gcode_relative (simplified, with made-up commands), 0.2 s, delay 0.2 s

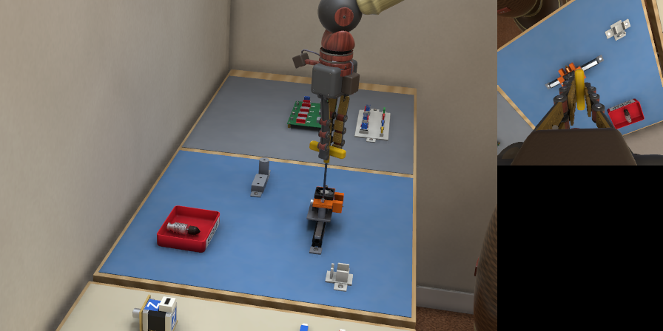R 502 272 193, -1 0 -100, 20 98 0, 14. Camera 54 1682 844, 36 -83 -43, -91 -42 4

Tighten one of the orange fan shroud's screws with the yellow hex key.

G91 G1 X-0.4 Y-0.6 Z0.0 A0.3 B-0.1 C2.9 S0.3
